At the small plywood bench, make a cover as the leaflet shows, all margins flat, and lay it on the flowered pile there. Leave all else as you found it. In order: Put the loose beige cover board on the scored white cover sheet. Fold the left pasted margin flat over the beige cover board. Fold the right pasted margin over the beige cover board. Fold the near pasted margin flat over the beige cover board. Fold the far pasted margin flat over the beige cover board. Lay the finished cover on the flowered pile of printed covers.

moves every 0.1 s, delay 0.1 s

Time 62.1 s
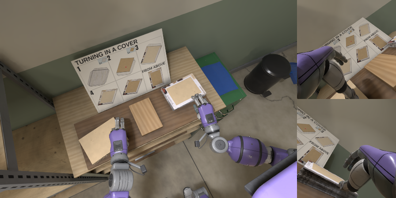C567 R554703333477557579484418554038t515521624i524573625m506573625r490540566e641681263 L469695297490585552516553417092t515507625i523400626m507400625r490460566e468684179

R515493493493490497500t500493500i500507500m500507500e530471506
R515494493493489497500t500498500i500502500m500502500
R516495493493489497500t500494500i500507500m500507500
R515495493493490497500t500498500i500502500m500502500
R512496495494492497500t500493500i500506500m500506500
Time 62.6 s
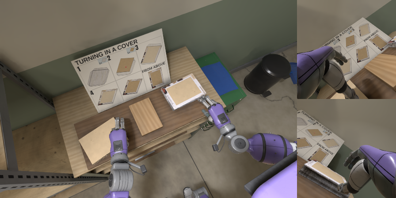C567 R562699328467567567469426560051t515514625i524580625m506580625r490540566e657665266 L470695297490585552516553417092t515507625i523400626m507400625r490460566e468684179

R508497496496494498500t500489500i500510500m500510500
R504498498498497499500t500488500i500512500m500512500
hold
hold
hold
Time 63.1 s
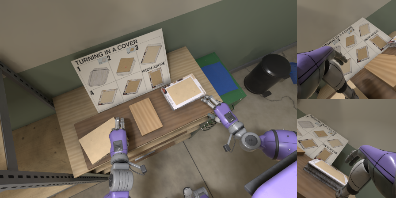C567 R566698326464572559462431561078t514501625i524593625m506593625r490540566e663656267 L469695297490585552516553417092t515507625i523400626m507400625r490460566e468684179

hold
hold
hold
hold
hold
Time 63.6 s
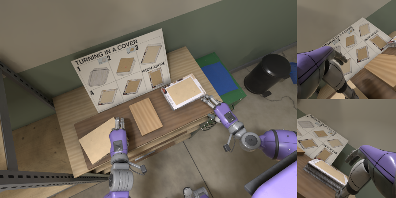C567 R566698326464572559462431561080t514499625i524594625m506594625r490540566e662656267 L470695297490585552516553417092t515507625i523400626m507400625r490460566e468684179

hold
hold
hold
hold
hold
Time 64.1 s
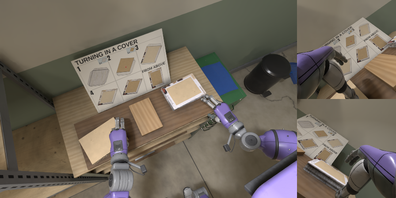C567 R566698326464572559462431561080t514499625i524594625m506594625r490540566e662656267 L470695297490585552516553417092t515507625i523400626m507400625r490460566e468684179

done
